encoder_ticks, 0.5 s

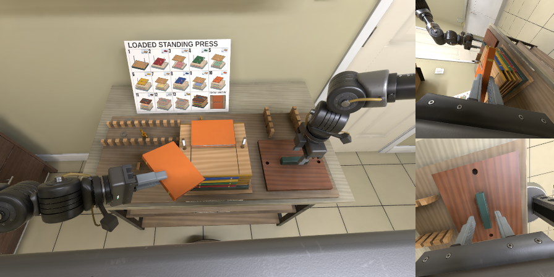R joints 90 46 -123 109 -58 -11 62, 442 -342 97, 0 0 -100, -100 3 0, 44. L joints 58 62 -113 142 12 -19 -47, 327 106 231, 33 -87 -38, -12 36 -93, 14. Torso joints 861. Base. Camera 120 -3 723, 55 -3 -84, -6 -100 0
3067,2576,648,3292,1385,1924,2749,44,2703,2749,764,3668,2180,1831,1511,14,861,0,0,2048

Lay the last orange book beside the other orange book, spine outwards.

3069,2576,648,3296,1383,1924,2752,44,2268,2390,908,3568,2698,1802,999,7,860,0,0,2048
